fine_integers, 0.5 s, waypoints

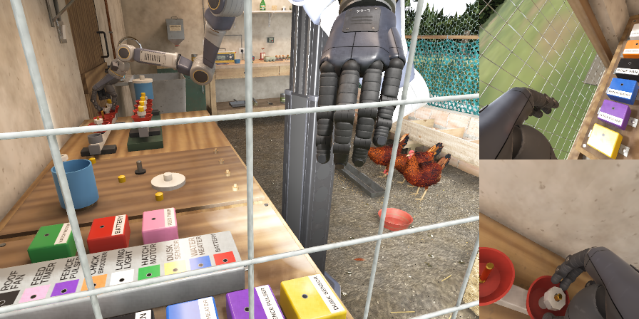R 471 -573 952, 0 -1 -100, 92 -40 0, 38, tips 14 20 124, 24 73 125, 7 73 125, -9 40 64, -21 39 58. L 322 551 1110, 0 0 -100, -77 -64 0, 96, tips 15 12 123, 21 -106 124, 4 -106 125, -13 -107 122, -28 -104 102. Base. Camera 579 801 1221, -43 -82 -38, -88 47 -2
47051,-57268,95211,26296,17151,-109,3758,1441,2028,12418,2396,7314,12543,668,7259,12520,-948,3971,6409,-2141,3878,5808,32186,55121,110994,28450,-13298,-34,9600,1505,1198,12309,2110,-10565,12424,401,-10619,12530,-1255,-10691,12154,-2815,-10436,10223,0,0,0

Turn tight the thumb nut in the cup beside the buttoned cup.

47095,-57345,95150,16222,26862,-29,2409,1515,2622,12427,2397,6537,12545,667,6485,12524,-949,4022,6536,-2120,3890,5876,32195,55079,111020,28454,-13299,-30,9600,1505,1198,12309,2110,-10565,12424,401,-10619,12530,-1254,-10691,12154,-2815,-10436,10223,-2,-2,0
